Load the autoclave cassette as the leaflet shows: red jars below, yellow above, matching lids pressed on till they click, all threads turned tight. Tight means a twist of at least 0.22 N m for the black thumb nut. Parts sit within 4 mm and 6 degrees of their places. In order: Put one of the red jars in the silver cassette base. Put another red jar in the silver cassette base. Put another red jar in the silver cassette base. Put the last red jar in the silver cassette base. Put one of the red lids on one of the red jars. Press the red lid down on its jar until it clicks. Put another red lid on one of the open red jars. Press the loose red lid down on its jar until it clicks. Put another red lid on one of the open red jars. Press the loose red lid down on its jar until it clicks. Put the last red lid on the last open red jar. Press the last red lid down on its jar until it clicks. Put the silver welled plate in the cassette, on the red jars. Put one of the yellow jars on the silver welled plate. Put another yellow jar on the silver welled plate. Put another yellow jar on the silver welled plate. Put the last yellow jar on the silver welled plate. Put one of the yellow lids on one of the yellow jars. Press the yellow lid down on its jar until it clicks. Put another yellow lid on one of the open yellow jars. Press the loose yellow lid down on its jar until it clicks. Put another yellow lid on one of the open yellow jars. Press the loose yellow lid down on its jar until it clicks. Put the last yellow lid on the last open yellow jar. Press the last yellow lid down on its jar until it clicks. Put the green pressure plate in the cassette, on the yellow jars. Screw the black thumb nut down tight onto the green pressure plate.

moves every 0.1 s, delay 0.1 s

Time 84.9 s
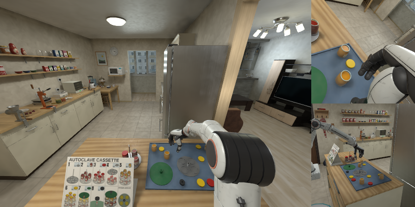C522 R543662414499600501460499592059t521526676i533606678m509607678r486557594l470555585e546553294

R552511495500504500500
R552510495500503500500
R552510494499503499500
R552510494499504499500
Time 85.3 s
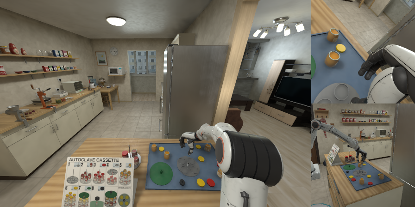C522 R566667412499600501465499594059t521526676i533606678m509607678r486557594l470555585e553555296

R552510495500504499500
R553510494500504499500
R552510494500504499500
R552510494500504499500
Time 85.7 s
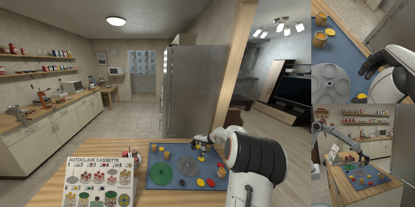C522 R589672410499600500470499596059t521526676i533606678m509607678r486557594l470555585e562559300

R552510494500504499500
R552510494501504499500
R552510495501503499500
R551510495500503499500
